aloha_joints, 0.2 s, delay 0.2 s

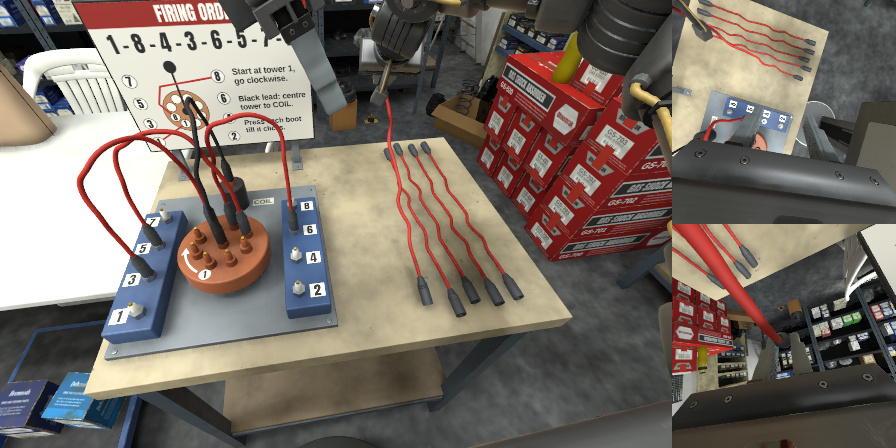R joints 115 20 -110 75 -65 -18 -23, 770 -236 245, 73 -15 -67, 23 97 3, 18. L joints 137 9 -92 92 -61 44 108, 433 -59 384, 2 -41 -91, -100 -5 0, 56. Torso joints 669. Base. Head -10 48. Camera 128 -14 513, 66 -12 -74, -18 -98 0
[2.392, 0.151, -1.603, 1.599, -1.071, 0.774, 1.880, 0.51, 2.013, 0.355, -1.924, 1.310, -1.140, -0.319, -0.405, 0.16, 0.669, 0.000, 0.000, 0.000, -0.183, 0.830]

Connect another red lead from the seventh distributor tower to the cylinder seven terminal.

[2.393, 0.151, -1.602, 1.599, -1.071, 0.774, 1.880, 0.51, 2.261, 0.267, -2.019, 1.280, -1.334, 0.004, -0.233, 0.00, 0.668, 0.000, 0.000, 0.000, -0.182, 0.829]
